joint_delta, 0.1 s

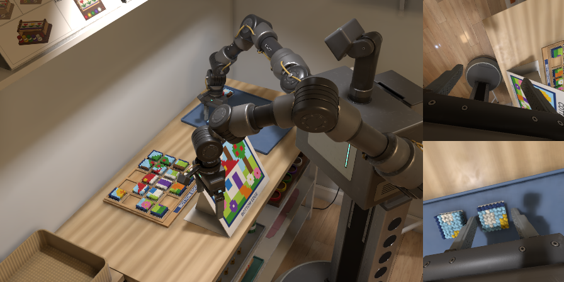R joints 50 104 -107 82 -27 22 -131, 158 -753 31, 15 8 -99, 48 -88 0, 65. L joints 136 -13 -139 83 -31 50 -166, 536 -19 337, 0 0 -100, 0 -100 0, 110. Torso joints 747. Base. Camera 959 887 1330, -34 -71 -61, -89 45 -3

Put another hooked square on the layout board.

R500496493498508500503460 B500500500
